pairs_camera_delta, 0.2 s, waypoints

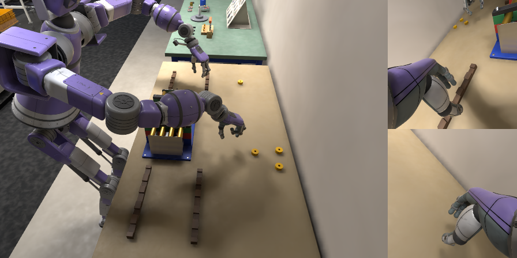R 145 22 1005, -1 73 68, 95 -20 22, 45, tips 15 17 125, 24 77 126, 6 77 126, -10 41 66. L 30 -300 1328, 0 73 68, -77 -44 47, 45, tips 15 -16 124, 24 -76 125, 6 -77 125, -10 -40 66. Base. Camera 784, 0 -73 -68

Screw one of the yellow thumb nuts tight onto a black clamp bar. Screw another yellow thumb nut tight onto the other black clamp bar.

R: position x=+6 y=+4 z=+2 rotation rx=+0.2 ry=+1.7 rz=+0.9 grip=-5 thumb thumb_x=+0 thumb_y=+5 thumb_z=-1 index index_x=+0 index_y=-4 index_z=-1 middle middle_x=+0 middle_y=-4 middle_z=-1 ring ring_x=+0 ring_y=+0 ring_z=-1 | L: position x=+21 y=-20 z=+40 rotation rx=+0.3 ry=-7.0 rz=-6.8 grip=-7 thumb thumb_x=+0 thumb_y=-3 thumb_z=+0 index index_x=+0 index_y=+2 index_z=-1 middle middle_x=+0 middle_y=+2 middle_z=+0 ring ring_x=+0 ring_y=+0 ring_z=+0
